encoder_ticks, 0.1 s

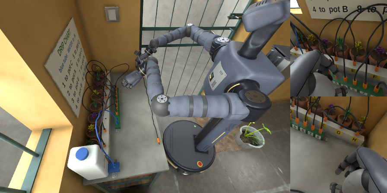R joints 81 65 -93 102 82 -39 28, 563 -248 110, -7 28 -96, 96 27 1, 8, tips 15 30 124, 15 63 125, 6 44 74, -10 41 66, -22 39 60. L joints 81 7 -88 87 33 -103 141, 625 -13 166, 45 -20 -87, -53 -85 -7, 9, tips 15 -30 124, 15 -63 125, 6 -44 74, -10 -40 65, -22 -39 59. Torso joints 655. Base. Camera 445 585 751, 5 -66 -75, -99 -14 6
2971,2785,986,3206,2987,1605,2372,8,15,30,124,15,63,125,6,44,74,-10,41,66,-22,39,60,2970,2132,1043,3038,2424,880,3652,9,15,-30,124,15,-63,125,6,-44,74,-10,-40,65,-22,-39,59,655,0,0,2048

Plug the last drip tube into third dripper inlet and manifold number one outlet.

2978,2777,969,3243,2852,1575,2453,8,15,31,124,15,64,126,6,44,74,-10,41,66,-21,40,59,2998,2189,1034,3141,2492,812,3588,9,15,-29,124,15,-64,126,6,-44,75,-10,-40,65,-21,-40,59,655,0,0,2048
